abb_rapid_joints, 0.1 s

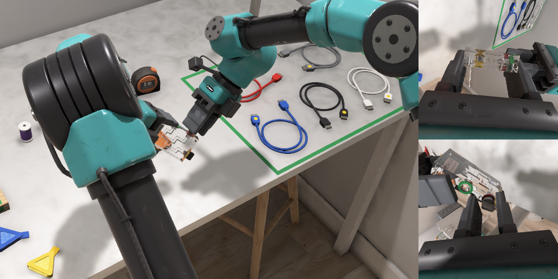R joints -16 55 76 26 56 -22, 670 30 152, -17 63 -76, 34 -68 -64, 24. L joints -2 45 91 48 38 -23, 673 108 149, 23 -73 -64, 17 -62 77, 60. Camera -127 389 990, 63 -31 -71, -36 -93 9
T_ROB_R: MoveAbsJ [-15.7,55.5,76.2,26.0,56.1,-22.5], vmax, fine, tool0;
T_ROB_R: g_MoveTo 23.8;
T_ROB_L: MoveAbsJ [-1.6,45.3,91.2,48.4,37.9,-22.8], vmax, fine, tool0;
T_ROB_L: g_MoveTo 59.6;

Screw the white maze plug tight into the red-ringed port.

T_ROB_R: MoveAbsJ [-15.8,55.4,76.4,26.0,55.8,-48.1], vmax, fine, tool0;
T_ROB_L: MoveAbsJ [-1.6,45.3,91.2,48.5,37.9,-22.9], vmax, fine, tool0;
T_ROB_L: g_MoveTo 49.7;
